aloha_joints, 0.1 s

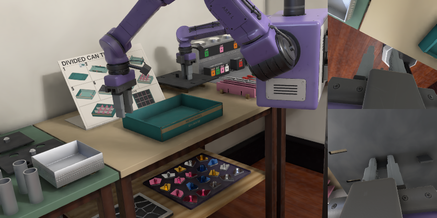R joints 93 43 70 40 -46 -96 -43, 630 -479 861, 0 0 -100, 92 -39 0, 21. L joints 154 20 4 103 -8 -62 23, 500 304 963, 0 0 -100, -7 -100 0, 32. Torso joints 704. Base. Camera -130 1225 1335, 45 -84 -32, -89 -44 -9
[2.680, 0.350, 0.074, 1.797, -0.141, -1.087, 0.405, 0.34, 1.618, 0.750, 1.222, 0.698, -0.798, -1.669, -0.751, 0.23, 0.704, 0.000, 0.000, 0.000]

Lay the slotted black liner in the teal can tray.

[2.683, 0.349, 0.074, 1.800, -0.142, -1.085, 0.406, 0.34, 1.776, 0.942, 1.156, 1.069, -0.828, -1.693, -0.491, 0.21, 0.704, 0.000, 0.000, 0.000]
